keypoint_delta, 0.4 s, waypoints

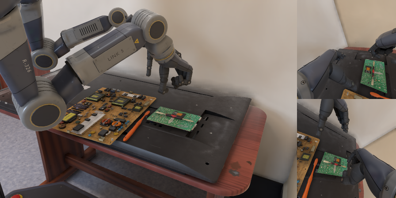R 70 296 687, 0 100 0, 71 1 71, 17, tips 17 24 106, 17 70 108, 6 44 74, -10 40 67, -21 39 59. L 57 272 831, 23 91 -34, -97 17 -19, 96, tips 15 12 123, 21 -106 124, 4 -106 125, -13 -107 122, -28 -104 102. Camera 454, 0 42 91, 100 0 0

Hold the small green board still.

R518553528512500498492499502t500503500i500497500m500500501r500500500l500500500 L537570478526488467521465465
